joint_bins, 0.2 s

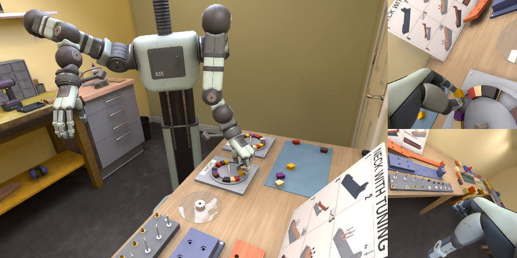R joints 140 46 49 115 57 5 -25, 518 -233 272, 0 0 -100, 100 0 0, 81, tips 13 -10 103, 18 89 104, 3 90 105, -11 90 102. L joints 118 -3 9 115 33 22 49, 478 240 46, 0 -1 -100, -79 -61 1, 6, tips 13 -27 104, 13 -53 105, 6 -38 53, -9 -36 47. Torso joints 823. Base. Camera 1124 117 526, -90 -3 -43, 1 100 -9

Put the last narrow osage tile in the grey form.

128 128 128 128 128 128 128 255 128 128 128 128 128 128 128 128 128 128 128 128 123 124 128 129 135 138 138 0 128 128 128 128 128 128 128 128 128 128 128 128 128 128 128 128
